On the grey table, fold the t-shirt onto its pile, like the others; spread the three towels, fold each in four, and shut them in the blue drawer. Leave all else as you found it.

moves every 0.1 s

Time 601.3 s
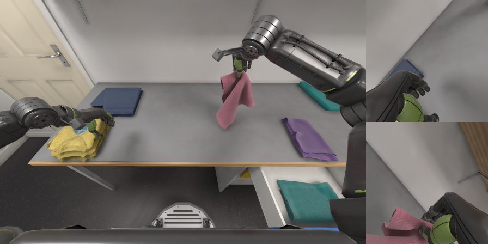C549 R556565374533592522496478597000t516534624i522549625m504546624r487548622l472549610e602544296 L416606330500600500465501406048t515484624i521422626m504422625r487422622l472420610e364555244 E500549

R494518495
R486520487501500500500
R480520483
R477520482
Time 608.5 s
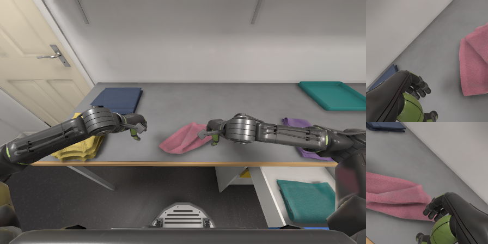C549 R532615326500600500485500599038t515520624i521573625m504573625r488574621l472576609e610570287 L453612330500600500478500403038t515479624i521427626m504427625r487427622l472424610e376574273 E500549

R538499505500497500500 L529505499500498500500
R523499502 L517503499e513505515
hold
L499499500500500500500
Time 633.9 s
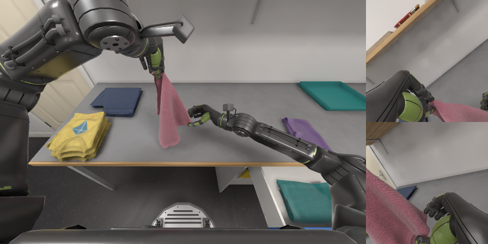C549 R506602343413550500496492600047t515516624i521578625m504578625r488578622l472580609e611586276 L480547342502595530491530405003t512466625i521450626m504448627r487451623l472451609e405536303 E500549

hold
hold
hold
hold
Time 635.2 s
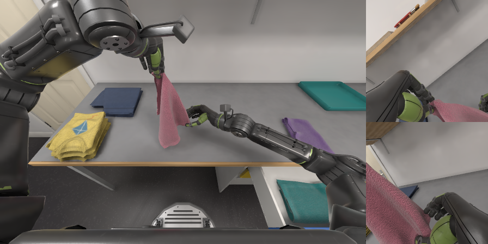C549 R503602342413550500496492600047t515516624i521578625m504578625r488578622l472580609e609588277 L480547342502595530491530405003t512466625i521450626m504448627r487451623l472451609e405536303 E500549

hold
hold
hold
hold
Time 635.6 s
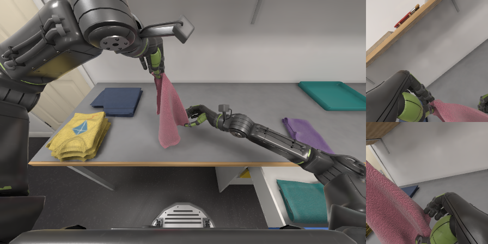C549 R502601342413550500496492600047t515516624i521578625m504578625r488578622l472580609e609589277 L480547342502595530491530405003t512466625i521450626m504448627r487451623l472451609e405536303 E500549

hold
hold
hold
Rt500505500i500495500m500495500r500495500l500496500
hold
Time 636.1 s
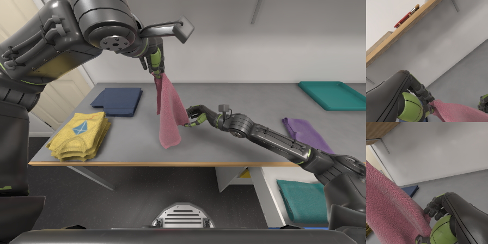C549 R502601342413550500496492600045t515517625i521577625m504577625r488577622l472579609e609589277 L480547342502595530491530405003t512466625i521450626m504448627r487451623l472451609e405536303 E500549

Rt500505500i500495500r500495500l500496500
Rt500504500i500495500m500495500r500495500l500496500
Rt500504500i500495500r500495500l500495500
Rt500504500i500495500m500496500r500495500l500495500
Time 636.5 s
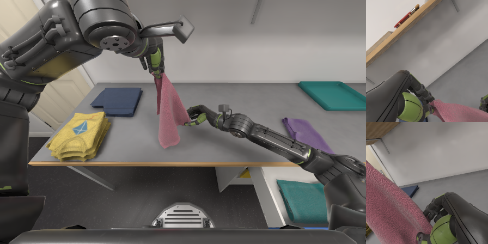C549 R502601342413550500496492600033t515523625i521570625m504571625r488570622l472573609e609589277 L480547342502595530491530405003t512466625i521450626m504448627r487451623l472451609e405536303 E500549

Rt500505500i500495500m500496500r500495500l500495500
Rt500505500i500495500m500496500r500495500l500495500
Rt500505500i500495500m500496500r500495500l500495500
Rt500505500i500495500m500496500r500494500l500494500
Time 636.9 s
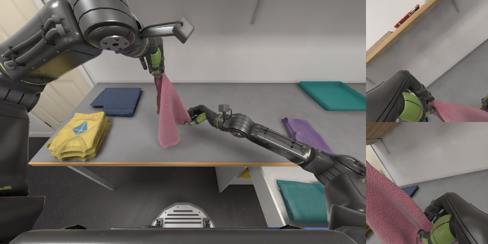C549 R502601342413550500496492600022t515528625i521564625m504566625r488564622l472567609e609589277 L480547342502595530491530405003t512466625i521450626m504448627r487451623l472451609e405536303 E500549

Rt500505500i500495500m500496500r500494500l500494500
Rt500505500i500495500m500495500r500494500l500494500
Rt500505500i500495500m500495500r500494500l500494500
Rt500505500i500495500m500495500r500494500l500494500
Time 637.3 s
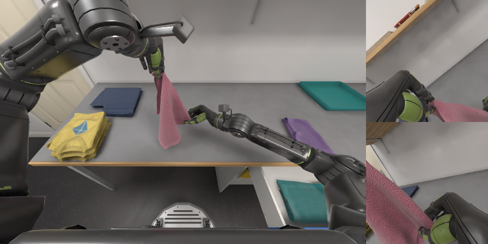C549 R502601342413550500496492600010t515534625i521558626m504560625r488557622l472560609e609589277 L480547342502595530491530405003t512466625i521450626m504448627r487451623l472451609e405536303 E500549

Rt500505500i500494500m500495500r500494500l500494500
Rt500506500i500494500m500495500r500494500l500494500
Rt500507499i500493499m500495500r500494500l500494500
Rt500509499i500492498m500495500l500495500
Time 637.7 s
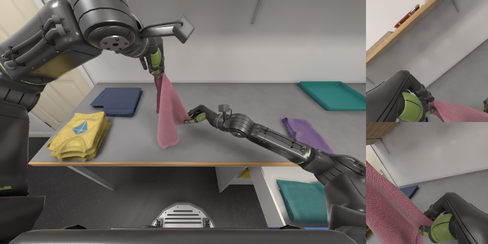C549 R502601342413550500496492600004t515536626i521555627m504556626r487550622l472552610e609589277 L480547342502595530491530405003t512466625i521450626m504448627r487451623l472451609e405536303 E500549

Rt500505498i500494498m500494499
Ri499496499m500493499
Rt500505498m500492498
Rt501518495i499491497m501496498
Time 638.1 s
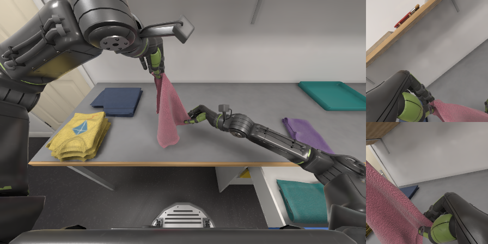C549 R502601342413550500496492600004t515534626i521553626m504551626r488547622l472549610e609589277 L480547342502595530491530405003t512466625i521450626m504448627r487451623l472451609e405536303 E500549

Rt503535485i498482492m501493495
Rt506549473i497474487m501488492
Rt506550470i495473486m501485491
Ri493475487
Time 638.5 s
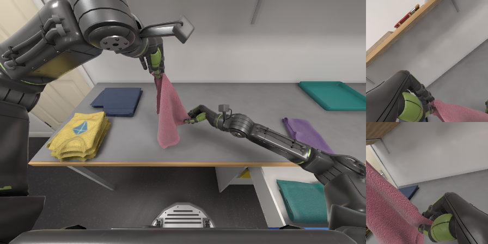C549 R502601342413550500496492600000t516538625i523553626m502550625r488547622l472549610e609589277 L480547342502595530491530405003t512466625i521450626m504448627r487451623l472451609e405536303 E500549

Ri495472486m503488494
Rt506547471i496471485
hold
hold
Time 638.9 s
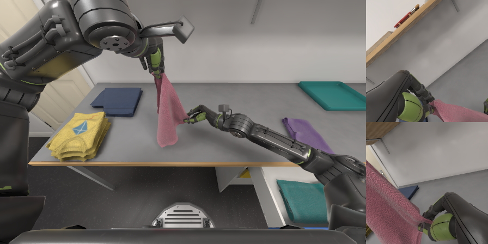C549 R502601342413550500496492600000t519539625i523554627m508552626r488547622l472549610e609589277 L480547342502595530491530405003t512466625i521450626m504448627r487451623l472451609e405536303 E500549

Rm497486492
hold
hold
hold
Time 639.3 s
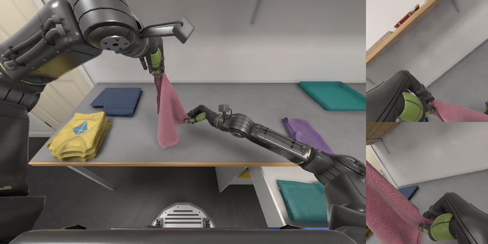C549 R502601342413550500496492600000t518540625i521555627m502548624r488547622l472549610e609589277 L480547342502595530491530405003t512466625i521450626m504448627r487451623l472451609e405536303 E500549

Rt504547471i496469484
hold
hold
Rm503490495
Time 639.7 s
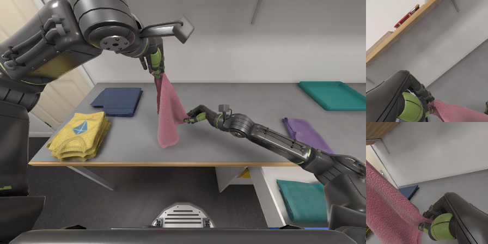C549 R502601342413550500496492600000t518541625i522555627m502548624r488547622l472549610e609589277 L480547342502595530491530405003t512466625i521450626m504448627r487451623l472451609e405536303 E500549

hold
hold
hold
hold
R505496500500500495500 L499501501
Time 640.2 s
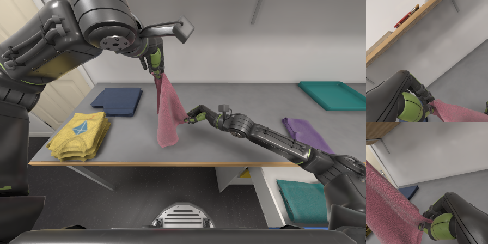C549 R502601342413550500496492600000t518540625i522555627m502547624r488547622l472549610e609589277 L480547342502595530491530405003t512466625i521450626m504448627r487451623l472451609e405536303 E500549

R512492503500500490500 L498503504499500500500
R515490505501500488500 L497504505497500500500
R516488506501499487500t504547471e507473508 L496505506497501500500
R516486506501499485500e505471510 L495506507498501500500
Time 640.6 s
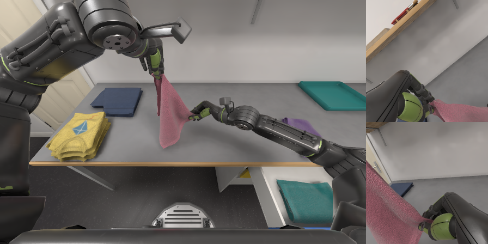C549 R509599344423563500494493600000t518541625i522555627m502547624r488547622l472549610e612579280 L479549344502596527490527404003t512466625i521450626m504448627r487451623l472451609e404538303 E500549

R516484508501500483500 L495507507497501500500
R514483508501500483500 L495508508497501500500
R514481508502500483500 L494509509497500500500
R513478508503500482500m503490494 L493510509497500500500
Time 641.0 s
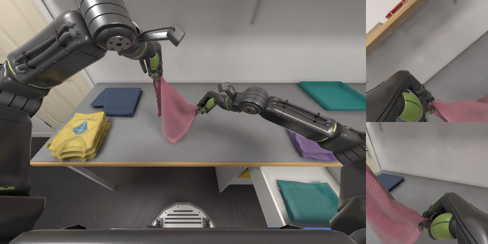C549 R516592348441581502492492599000t519541625i523556627m502547624r488547622l472549610e612569284 L477553348502597523489523403003t512466625i521450626m504448627r487451623l472451609e403541302 E500549

R512476509504500482500 L492511510498501500500
R511475509504500482500 L492511510498501501500
R510475509504500482500 L492511510497501500500
R509474509504501483500 L492512510497501500500
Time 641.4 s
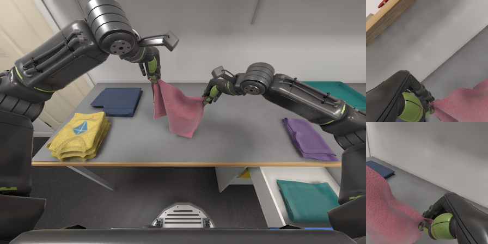C549 R523582353465594507490489599000t519541625i523556627m503547625r488547622l472549610e608559291 L474559353502598518488519402003t512466625i521450625m504448626r487451623l472451609e401545302 E500549

R507473508503501484500 L492512510498501500500
R506474508503500485500 L492511509
R504476507503500486500 L492510508499501500500
R503478506503500487500e488478509 L493509508498501500500
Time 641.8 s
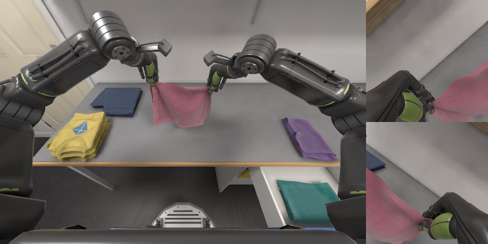C549 R527572357488599512488487598000t519542625i523556627m503547625r488547622l472549610e602550296 L470564357502599516486516402003t512467625i521450625m504448626r487451623l472451609e398548300 E500549

R502480506503500489500 L494508506498500501500
R501487503 L497504503
R501496500500500498500 L499501500500500500500
R501499499
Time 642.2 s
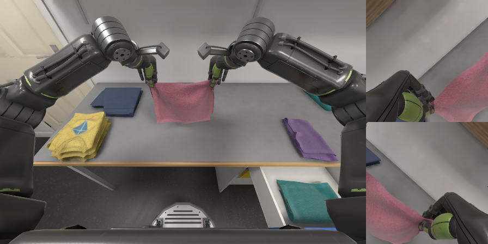C549 R528567359498599514486486598000t519542625i523556627m503547625r488547622l472549610e600545298 L469567359502599514486514402003t512467625i521450625m504448626r487451623l472451609e398549300 E500549

hold
hold
hold
hold
